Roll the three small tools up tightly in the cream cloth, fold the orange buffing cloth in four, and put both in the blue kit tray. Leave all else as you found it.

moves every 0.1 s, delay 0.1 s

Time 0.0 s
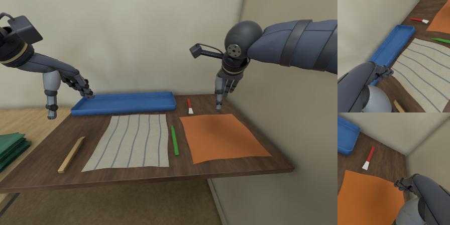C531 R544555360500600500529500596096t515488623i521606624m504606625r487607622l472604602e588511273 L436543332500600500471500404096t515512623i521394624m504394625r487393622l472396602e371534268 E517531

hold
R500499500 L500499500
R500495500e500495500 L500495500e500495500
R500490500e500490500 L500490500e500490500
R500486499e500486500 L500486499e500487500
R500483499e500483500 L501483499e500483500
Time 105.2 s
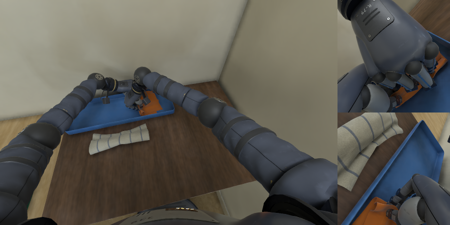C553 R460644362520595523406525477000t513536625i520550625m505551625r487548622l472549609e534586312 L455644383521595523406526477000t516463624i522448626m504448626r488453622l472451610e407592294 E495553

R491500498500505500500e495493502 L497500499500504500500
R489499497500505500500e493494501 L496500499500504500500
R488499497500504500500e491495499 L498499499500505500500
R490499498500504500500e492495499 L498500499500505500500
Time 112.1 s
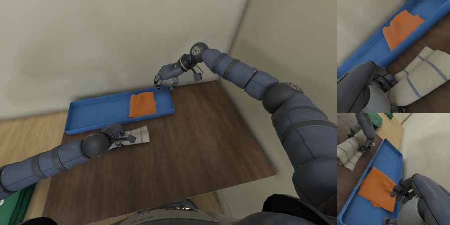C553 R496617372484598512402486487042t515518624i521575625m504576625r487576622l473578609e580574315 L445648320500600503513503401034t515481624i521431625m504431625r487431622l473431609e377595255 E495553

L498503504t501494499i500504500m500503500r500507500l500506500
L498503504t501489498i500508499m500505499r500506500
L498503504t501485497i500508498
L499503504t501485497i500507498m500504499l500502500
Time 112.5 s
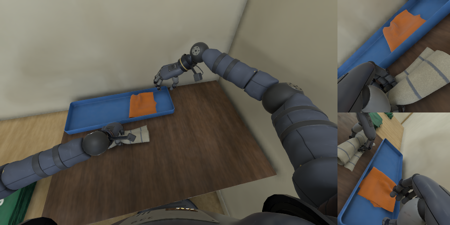C553 R496617372484598512402486487042t515518624i521575625m504576625r487576622l473578609e580574315 L444648322500600503513503401029t515479624i521434626m504435625r487438622l473437609e377595255 E495553

L499503504i499507498r500503499
L499503504
L499503503t501485497l500501500
Li500508498
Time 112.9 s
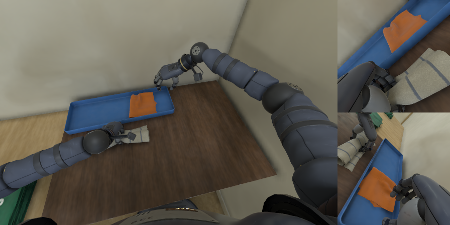C553 R496617372484598512402486487042t515518624i521575625m504576625r487576622l473578609e580574315 L444648323500600503513503401028t515479624i521435625m504436625r487438622l473438609e377595256 E495553

hold
L499503501m500504499
Lt501491498i500505499m500503499r501502499l500502500
Lm500502500
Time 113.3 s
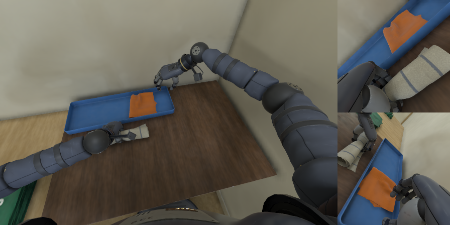C553 R496617372484598512402486487042t515518624i521575625m504576625r487576622l473578609e580574315 L444648323500600503513503401017t516471623i521439624m504439624r487441622l473439609e377595255 E495553

hold
Lt500493499
L500501500t500495499i500503499r499500500l500502500
L500493500t500497500i500503500
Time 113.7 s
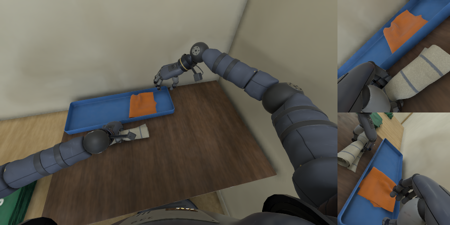C553 R496617372484598512402486487042t515518624i521575625m504576625r487576622l473578609e580574315 L444648323500600504513504401016t516471623i521439625m504440624r488441621l473440609e377595255 E495553

L499482500t500498500i500502500
L496469501499500500500t499498500
L493462501t499498500m500500501l500502500
L482467502499500500500t499498500
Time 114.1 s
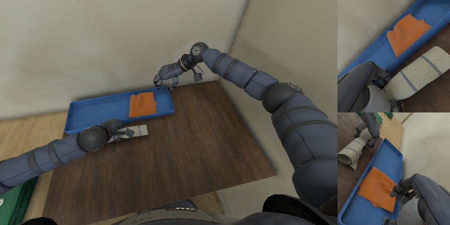C553 R496617372484598512402486487042t515518624i521575625m504576625r487576622l473578609e581574315 L443641323500600503513503401018t516472624i521439625m504441624r487441621l472441609e376592256 E495553

L469478504498500500500t500498500i500502500e481469488
L461488505m500501500
L459494505499501500500l500502500
L465498503
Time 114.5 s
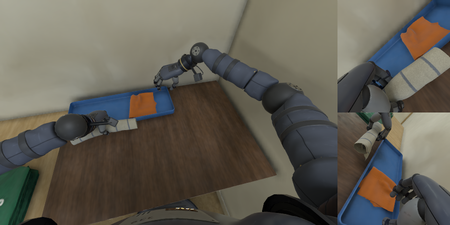C553 R496617372484598512402486487042t515518624i521575625m504576625r487576622l473578609e580574315 L431631325500600501513501401019t516473625i521439625m504441625r487441621l472443609e369581251 E495553

L472498503m500501500
L484498502
L495499501500499500500
Lr500499500
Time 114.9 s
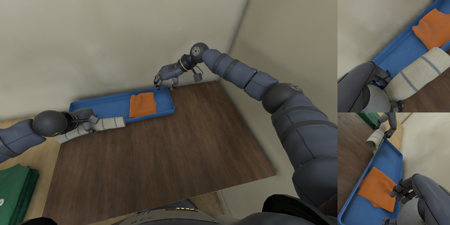C553 R496617372484598512402486487042t515518624i521575625m504576625r487576622l473578609e581574315 L419630326500600500512500401018t516474625i521439626m504442625r487441621l472444610e364573245 E495553

hold
hold
hold
hold
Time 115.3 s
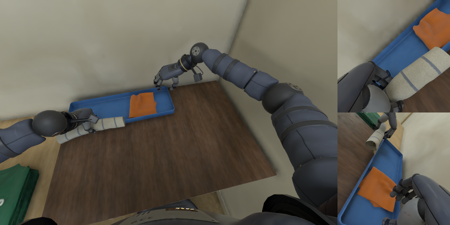C553 R496617372484598512402486487042t515518624i521575625m504576625r487576622l473578609e581574315 L419630326500600500513500401018t516474625i521439626m504442625r487440621l472444610e364573245 E495553

hold
hold
hold
L497503510500501500500
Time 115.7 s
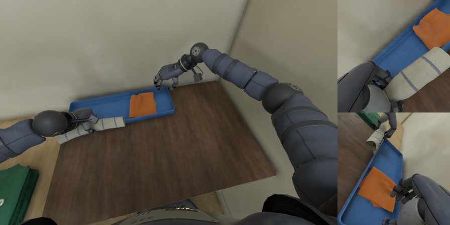C553 R496617372484598512402486487042t515518624i521575625m504576625r487576622l473578609e581574315 L419630326500600500513500401018t516474625i521439626m504442625r487440621l472444610e364573245 E495553

L494507521500502500500
L493509526500502500500i500502500
L493509527500502500500
L492509526500502500500
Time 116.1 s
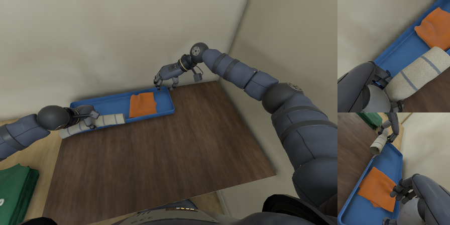C553 R496617372484598512402486487042t515518624i521575625m504576625r487576622l473578609e581574315 L417632334500600500511500401018t516474625i521439626m504442625r487440621l472444610e366576248 E495553

L492508526l500502500
L493510525501501500500i500503499
L494512525
L494513524500501500500
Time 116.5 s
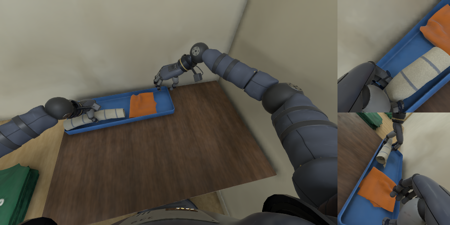C553 R496617372484598512402486487042t515518624i521575625m504576625r487576622l473578609e581574315 L414637345500600500508500400018t516474625i521439626m504442625r487440621l472444610e369581254 E495553

L494515521e508507515
L496517513e506506509
L499517505i500502500r500499500l501500499e505507504
L500511501t499501500i500496501m500494501r500494501l499493501
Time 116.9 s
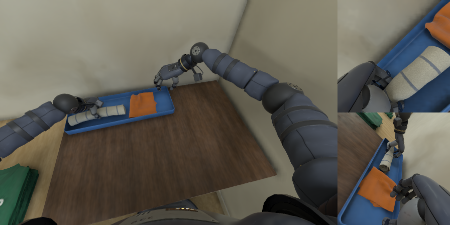C553 R496617372484598512402486487042t515518624i521575625m504576625r487576622l473578609e581574315 L411644354500600499507499400018t516474625i521440626m504442625r487440621l472445610e373584260 E495553

Lt499509500i500485500m500483501r500485501l499481501
Lt499515500i500478500m500479500r501482501l500478501
Li500480499m500486500l500483499
Lm500490499r500490499l501488498
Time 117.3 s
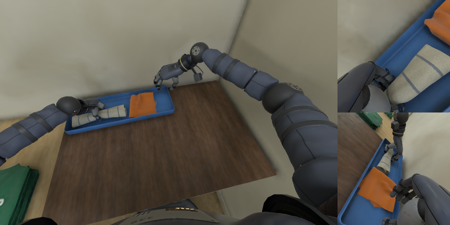C553 R496617372484598512402486487042t515518624i521575625m504576625r487576622l473578609e580574315 L411646355500600500507500400040t515482625i521426626m504427626r487426622l471427611e374585261 E495553

Li500495499l501492498
Li500499500l501495499
Li500501500
Li500502500
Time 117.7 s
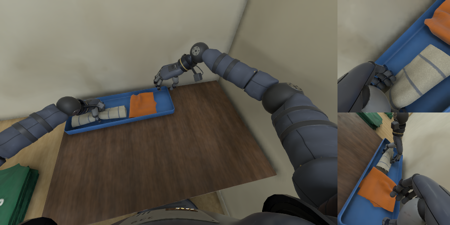C553 R496617372484598512402486487042t515518624i521575625m504576625r487576622l473578609e581574315 L411647355500600500507500400058t515490625i521416625m504417625r487417621l472414609e374585260 E495553

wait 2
L500493500495496500500
L500487500489492499500
L501485500486491498500
L502487497487493498500
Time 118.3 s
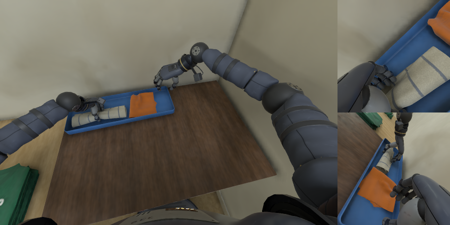C553 R496617372484598512402486487042t515518624i521575625m504576625r487576622l473578609e581574315 L411644354501600492513492401058t515490625i521417625m504417625r487417621l472414609e375585264 E495553

L502490494490495498500
L502493490492497498500
L502495488
L502494487
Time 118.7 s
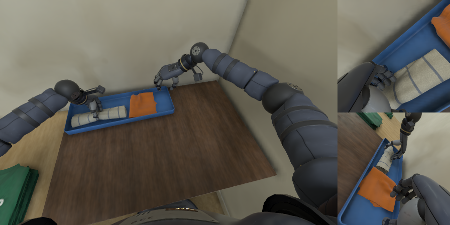C553 R496617372484598512402486487042t515518624i521575625m504576625r487576622l473578609e580574315 L412639351506597476521475405058t515490625i521417625m504417625r487417621l472414609e376583268 E495553

L503494486
L504494486
L503496486
L503496487
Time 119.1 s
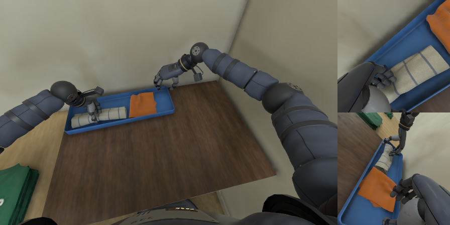C553 R496617372484598512402486487042t515518624i521575625m504576625r487576622l473578609e580574315 L413637345506597475521475406058t515490625i521417625m504417625r487417621l472414609e374582264 E495553

L502493490
L502490493
L501493496
hold
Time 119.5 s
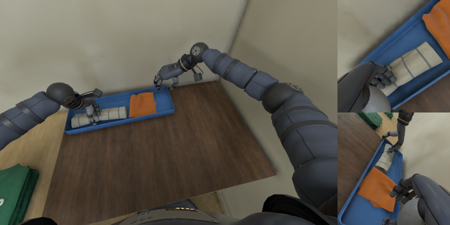C553 R496617372484598512402486487042t515518624i521575625m504576625r487576622l473578609e581574315 L414634340506597475521475406058t515490625i521417625m504417625r487417621l472414609e372580261 E495553

hold
hold
L499501506505501501500t500502500i500498500m500498500r500498500l500499500
L498503512511503502500
L497505516514504503500
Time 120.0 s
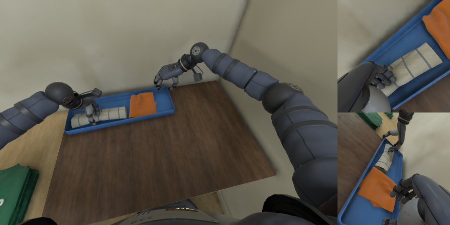C553 R496617372484598512402486487042t515518624i521575625m504576625r487576622l473578609e581574315 L414633341505597478521477405058t515490625i521416625m504417625r487416621l472414609e372580261 E495553

L496508518514503503500l500499500
L496514516514503503500
L497520511513503502500
L498521505509502501500e500505494
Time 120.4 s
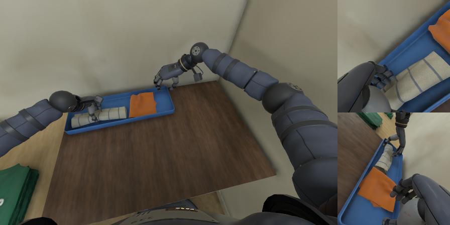C553 R496617372484598512402486487042t515518624i521575625m504576625r487576622l473578609e581574315 L412637349500600499516499401061t515491625i521415625m504415625r487415621l472412609e372582258 E495553

L499518501e501504497
L500513500
L501510500
hold
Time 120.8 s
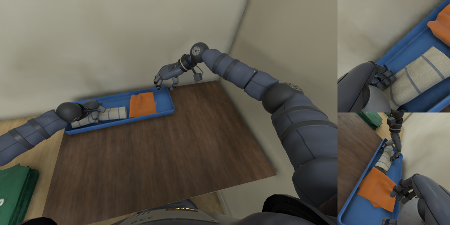C553 R497617372484598512402486487042t515518624i521575625m504576625r487576622l473578609e581574315 L412646351499600507514507401061t515491625i521415625m504415625r487415621l472412609e372585257 E495553

L500501500
hold
Lt500493500i500509500m500508500r500509500l500509500
Lt500489500i500513500m500512500r500512500l500513500
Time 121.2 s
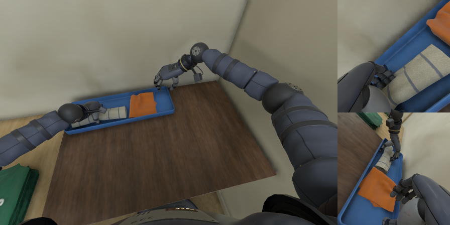C553 R496617372484598512402486487042t515518624i521575625m504576625r487576622l473578609e580574315 L412647351499600506514506401061t515491625i521415625m504415625r487415621l472413609e372586257 E495553

Li500512500m500512500r500512500l500512500
Lt500489500i500512500m500512500r500512500l500512500
Lt500490500i500510500m500507500r500505500l500505500
Lt500489500i500505500m500505500r500505500l500505500
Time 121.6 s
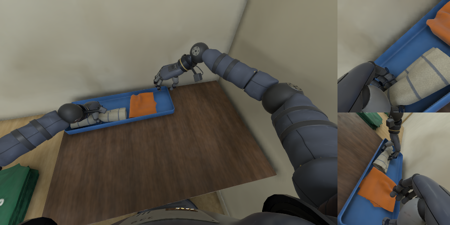C553 R496617372484598512402486487042t515518624i521575625m504576625r487576622l473578609e580574315 L412647351499600506514506401035t515480625i521430626m504430625r487431622l473430609e372586257 E495553

Lt500494500i500504500m500504500r500503500l500503500
Lt500496499m500501500r500506500l500505500
Lt501491498i500507499m500504499r500508500l500507500
Lt501485496i499509497m500505498
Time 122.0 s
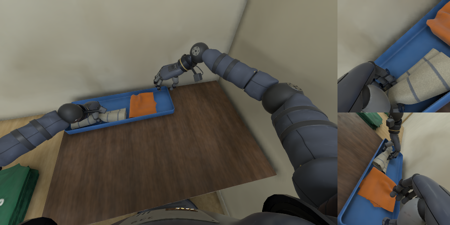C553 R496617372484598512402486487042t515518624i521575625m504576625r487576622l473578609e580574315 L412647351499600506514506401029t515478625i521433626m504433626r487435622l473434609e372586257 E495553

Lt501482495i499510497
Lt501482496m500504499r501505498
hold
hold
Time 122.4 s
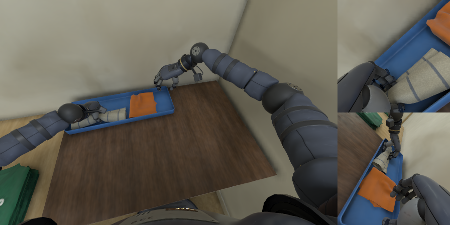C553 R496617372484598512402486487042t515518624i521575625m504576625r487576622l473578609e580574315 L412646351499600507514507401028t516477625i521434626m504435625r487437622l473439609e372586257 E495553

Lr501503499
hold
Lr500503499
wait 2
L500497501498501500500
L499492502494501500500
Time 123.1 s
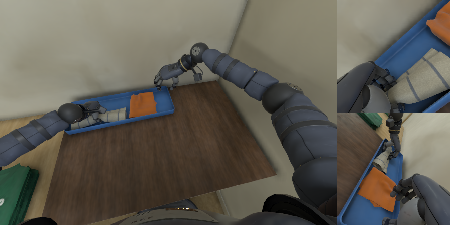C553 R496617372484598512402486487042t515518624i521575625m504576625r487576622l473578609e580574315 L412646351499600506514506401028t516477625i521434626m504435625r487437622l473439609e372586257 E495553

L499488504490500499500
L500487503486501498500i500509498
L501487502484502498500t500493498m500502500l500501500
L501487501484501498500t500501500i500501500m500499500
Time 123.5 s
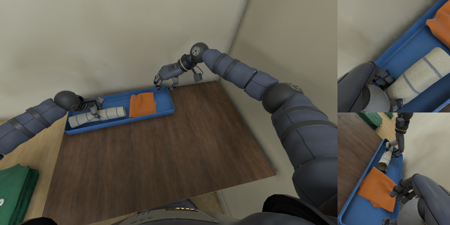C553 R496617372484598512402486487042t515518624i521575625m504576625r487576622l473578609e581574315 L412641352501599489512489401015t516467623i521438625m504437625r487440621l473439609e373583262 E495553

L500487500484501498500t499504501r500499500l500502500
L500488500485501498500i500501500
L501492500491501499500
hold
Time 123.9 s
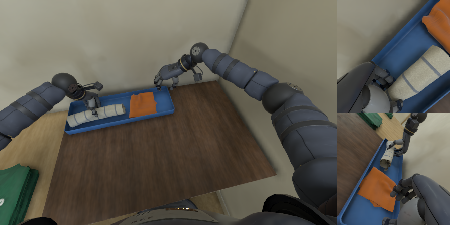C553 R496617372484598512402486487042t515518624i521575625m504576625r487576622l473578609e581574315 L412636351504594467510467406019t515471624i521438625m504436625r487439621l473441609e377581271 E495553

Lt500499500
hold
hold
hold
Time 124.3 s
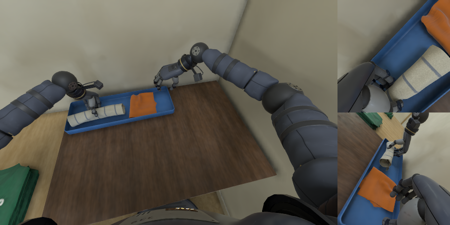C553 R497617372484598512402486487042t515518624i521575625m504576625r487576622l473578609e581574315 L412636351503594466509466406019t515471624i521438625m504436625r487438621l473441609e378581272 E495553

hold
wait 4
L500504502
L499507505
L498509508
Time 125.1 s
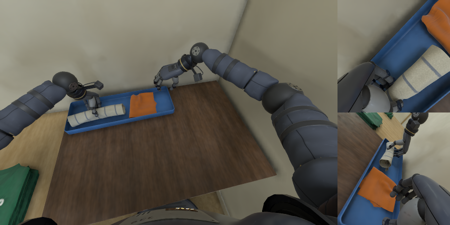C553 R496617372484598512402486487042t515518624i521575625m504576625r487576622l473578609e581574315 L412637352503594466510466406019t515471624i521438625m504436625r487438621l473441609e378581272 E495553

L498509510
L498508511
L497507512
L497506512
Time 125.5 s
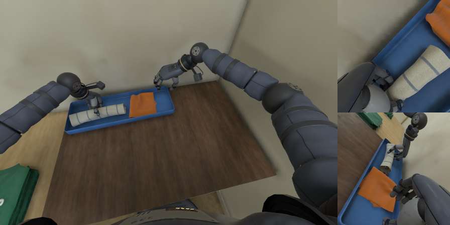C553 R496617372484598512402486487042t515518624i521575625m504576625r487576622l473578609e581574315 L411641356503594466510466407019t515471624i521438625m504436625r487438621l473441609e380583275 E495553

L497506512
L498507513
L498506512
L498504510
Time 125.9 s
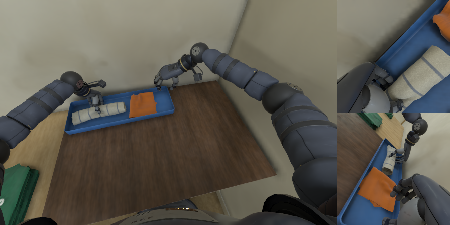C553 R496617372484598512402486487042t515518624i521575625m504576625r487576622l473578609e581574315 L410644361503594466510466407019t515471625i521438625m504436625r487438621l473441609e384584279 E495553

L498504508
L499503506501500500500
L499502504502500500500m500500501r500499500
Lt500503500i500496501m500496501r500495501l499494501
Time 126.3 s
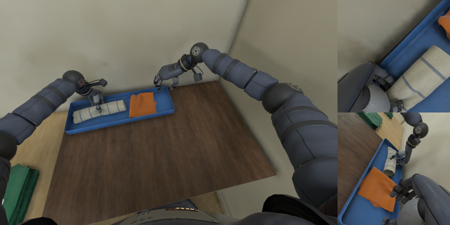C553 R496617372484598512402486487042t515518624i521575625m504576625r487576622l473578609e580574315 L409645365503594466509466406020t515472625i521438625m504436625r487438621l473441609e387585281 E495553

Lt500511500i500487501m500488501r500486501l500487501
Lt500515500i500481500m500483500l500479500
Lt500513499m500486499r500485499
Li500487499l500488499
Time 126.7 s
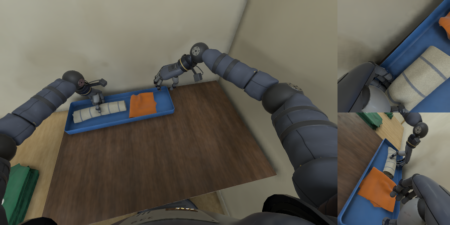C553 R496617372484598512402486487042t515518624i521575625m504576625r487576622l473578609e580574315 L409645365503595468509467406044t515484625i521426626m504423625r487425622l472424610e387585281 E495553

Lt500503500i500490500m500495500
Li501491499m501496500
L499502500i501492500
hold
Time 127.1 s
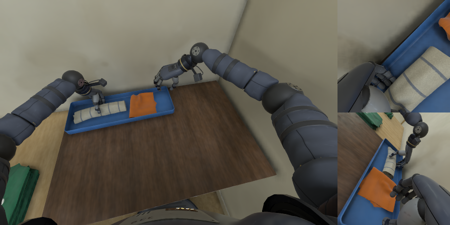C553 R496617372484598512402486487042t515518624i521575625m504576625r487576622l473578609e580574315 L409645366503595468509468406056t515489624i521418625m504417625r487417621l472416609e386585281 E495553

L500502500500500500500
L500502499502499501500m500499501
L500502498505499501500
L500502498506499501500m499501501e491499490
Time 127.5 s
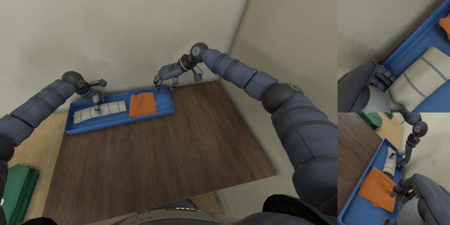C553 R496617372484598512402486487042t515518624i521575625m504576625r487576622l473578609e580574315 L409645365503596471510471405058t515489624i522416625m505416625r487417621l472416609e386585280 E495553

L500501498506499501500i499497501m499501500
L500500498506499501500
L500499498507499500500i499501501
L500499498507499501500i500504500m500501500
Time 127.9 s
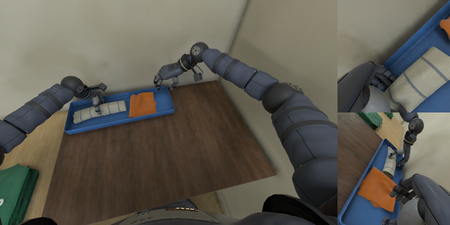C553 R496617372484598512402486487042t515518624i521575625m504576625r487576622l473578609e581574315 L409645365502598480512480403059t515489624i521413626m504417626r487417621l472416609e382584276 E495553

L500499498506499501500i500504500
L501499498504499500500i500503500
Li500502500
L500500500
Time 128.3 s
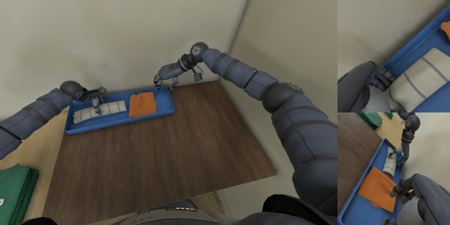C553 R496617372484598512402486487042t515518624i521575625m504576625r487576622l473578609e581574315 L409644364502599488514488402056t515489624i521417626m504418626r487417621l472416609e380585272 E495553

hold
L500499500
L500492501
L500484502
L499474500501500500500
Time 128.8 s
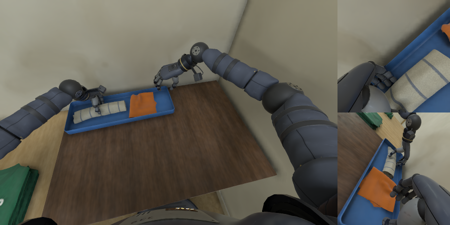C553 R496617372484598512402486487042t515518624i521575625m504576625r487576622l473578609e581574315 L409642365502599488514488402056t515489624i521418626m504418626r487417621l472416609e380585272 E495553

L499467497502499501500
L497463487503499501500
L495463476503499500500
L492471464503499500500
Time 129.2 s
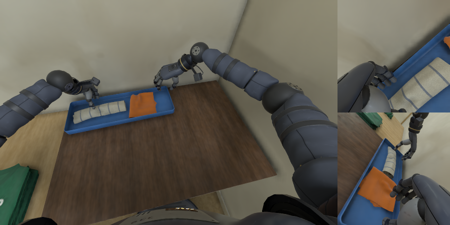C553 R496617372484598512402486487042t515518624i521575625m504576625r487576622l473578609e580574315 L408627361501600492515492401056t515489624i521418626m504418626r487417621l472416609e376580269 E495553

L490481457503499500500
L489487455503500500500e478475457
L490490457502500500500
L492493464502499500500
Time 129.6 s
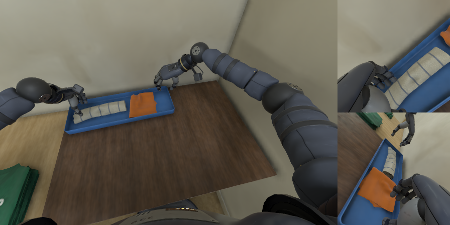C553 R497617372484598512402486487042t515518624i521575625m504576625r487576622l473578609e581574315 L404619343500600497516497401056t515489624i521418626m504418626r487417621l472416609e366571253 E495553

L494495474502499500500
L497497486
L499499496500500500500
hold
